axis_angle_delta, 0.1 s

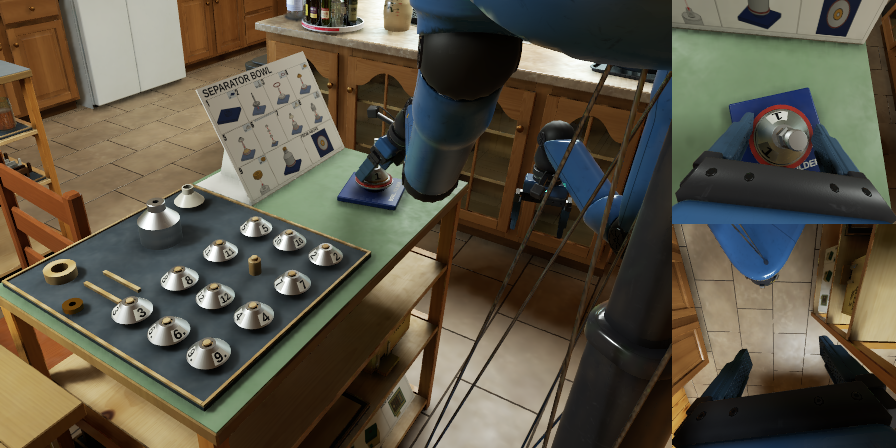R 360 -302 879, -2 1 -100, 75 66 -1, 94. L 668 -31 948, 52 21 -83, 36 -93 -1, 81. Base. Camera -429 647 1579, 75 -40 -53, -45 -89 2

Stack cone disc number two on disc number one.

left position: -0.7 -0.3 1.1; rotation: -0.50 -0.72 -0.49 0.1
base: 0.0 0.0 0.0
